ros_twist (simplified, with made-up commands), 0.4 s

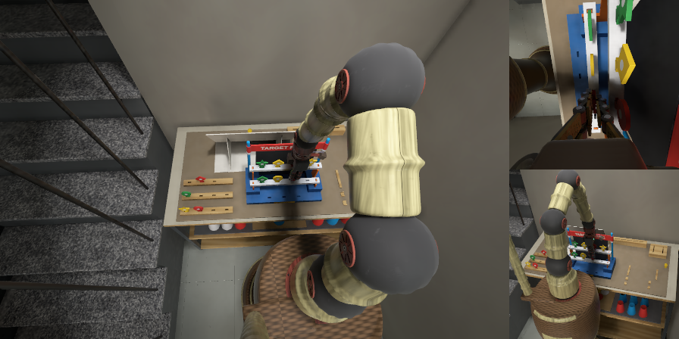R 463 -51 164, 0 0 -100, 100 -10 0, 5. Base. Camera 42 182 1036, 48 -7 -88, -14 -99 0

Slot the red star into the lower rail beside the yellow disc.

twist: {linear: {x: -0.001, y: -0.002, z: -0.026}, angular: {x: 0.00, y: 0.00, z: 0.00}}
gripper: {position: 0.000}
cmd_vel: {linear: {x: 0.000, y: 0.000}, angular: {z: 0.000}}
